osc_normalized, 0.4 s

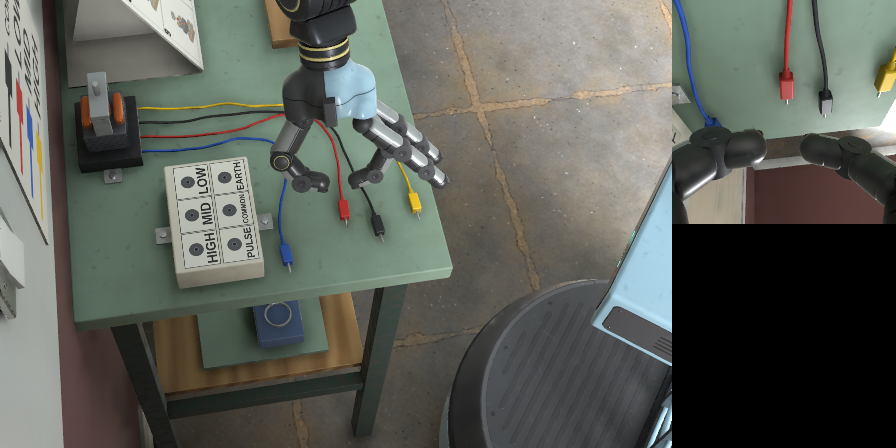R 521 175 67, -34 32 -89, -82 -56 12, 22, tips 0 -24 158, 30 125 157, 0 21 160, -30 125 157. Camera 234 774 1142, 21 -44 -87, -86 -50 4

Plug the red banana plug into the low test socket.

[-0.045, -0.030, -0.296, 0.016, -0.026, 0.099, 0.70, 0.000, 0.000, 0.000, 0.000, 0.000, 0.000, 0.000, 0.000, 0.000, 0.000, 0.000, 0.000]
